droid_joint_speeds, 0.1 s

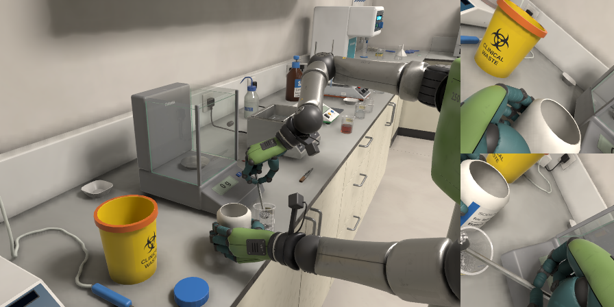R joints 94 43 -107 119 40 -72 75, 545 -147 992, 14 -17 -97, 98 18 11, 0, tips 18 37 106, 19 52 108, 7 45 63, -10 43 56, -22 42 51. L joints 79 38 -115 98 -42 -32 -152, 605 11 965, 23 -93 -27, -97 -24 1, 72, tips 15 -4 124, 21 -91 125, 4 -91 125, -12 -90 122, -27 -86 109. Camera 623 745 1448, -1 -92 -38, -100 1 0

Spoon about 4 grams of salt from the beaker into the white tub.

[-0.18, 0.34, 0.14, -0.02, 0.07, 0.61, 0.04, 1.00, 0.000, 0.000, 0.000, 0.000, 0.000, 0.000, 0.000, 0.000, 0.000, 0.000, 0.000, 0.000, 0.000, 0.000, 0.000, 0.00, 0.00, 0.00, 0.00, -0.01, 0.00, 0.00, 0.41, 0.000, 0.000, 0.000, 0.000, 0.000, 0.000, 0.000, 0.000, 0.000, 0.000, 0.000, 0.000, 0.000, 0.000, 0.000]
